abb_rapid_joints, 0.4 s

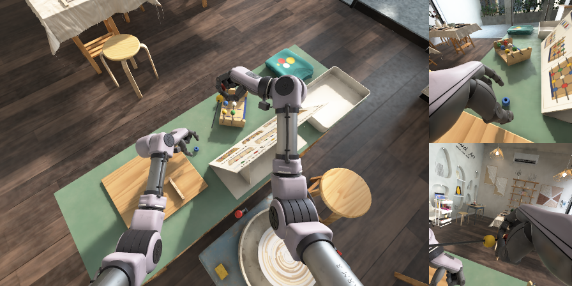R joints 38 -6 81 54 -74 -26, 656 -18 323, 5 66 -75, 69 52 50, 0, tips 15 38 108, 21 50 110, 5 44 70, -11 40 61, -27 39 55. L joints 23 -6 67 29 -59 -12, 588 93 55, -11 -46 -88, -97 24 0, 39, tips 15 -9 125, 24 -83 126, 5 -43 74, -11 -40 66, -27 -38 59. Torso joints 605. Base. Head 0 65. Camera 221 0 857, 43 0 -90, 0 -100 0
T_ROB_R: MoveAbsJ [37.8,-6.2,80.9,54.0,-74.4,-25.5], vmax, fine, tool0;
T_ROB_R: g_MoveTo 0.0;
T_ROB_R: Set_thumb [14.9,38.4,108.2];
T_ROB_R: Set_index [21.1,49.9,109.8];
T_ROB_R: Set_middle [5.0,43.7,69.5];
T_ROB_R: Set_ring [-11.4,40.4,61.5];
T_ROB_R: Set_little [-27.3,38.6,55.3];
T_ROB_L: MoveAbsJ [22.8,-6.4,67.3,28.9,-59.2,-12.0], vmax, fine, tool0;
T_ROB_L: g_MoveTo 39.4;
T_ROB_L: Set_thumb [15.4,-8.7,124.7];
T_ROB_L: Set_index [23.7,-82.9,126.2];
T_ROB_L: Set_middle [5.0,-43.4,74.3];
T_ROB_L: Set_ring [-11.3,-40.4,66.0];
T_ROB_L: Set_little [-27.1,-37.7,59.4];
Set_torso [605.3];
Set_base [0.0,0.0,0.0];
Set_head [0.0,64.6];

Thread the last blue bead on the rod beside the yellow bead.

T_ROB_R: Set_thumb [16.2,42.5,106.2];
T_ROB_R: Set_index [21.2,46.0,106.5];
T_ROB_R: Set_middle [5.0,43.7,69.2];
T_ROB_R: Set_ring [-11.4,40.4,61.4];
T_ROB_R: Set_little [-27.1,38.6,55.2];
T_ROB_L: MoveAbsJ [26.8,-6.2,54.5,31.8,-51.5,-17.1], vmax, fine, tool0;
T_ROB_L: g_MoveTo 20.7;
T_ROB_L: Set_thumb [15.0,-21.6,124.7];
T_ROB_L: Set_index [22.3,-67.5,126.2];
T_ROB_L: Set_middle [5.0,-43.4,74.5];
T_ROB_L: Set_ring [-11.4,-40.4,66.1];
T_ROB_L: Set_little [-27.2,-38.0,59.1];
Set_base [0.0,0.3,0.0];
